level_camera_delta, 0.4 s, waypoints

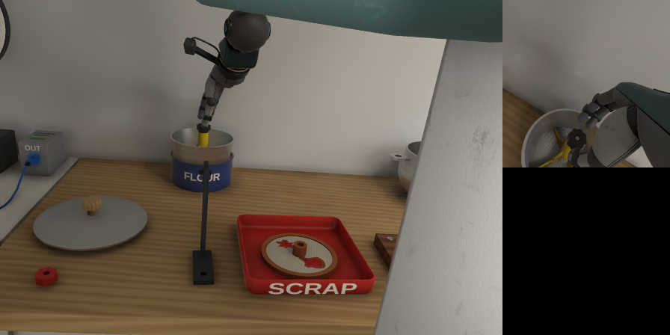R -78 239 864, -28 96 0, -3 -1 100, 38, tips 11 21 124, 25 73 125, 6 74 125. Camera 384, 3 37 93, 100 -9 0

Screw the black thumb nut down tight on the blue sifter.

R520410470516497503511t503495500i500506500m500504500
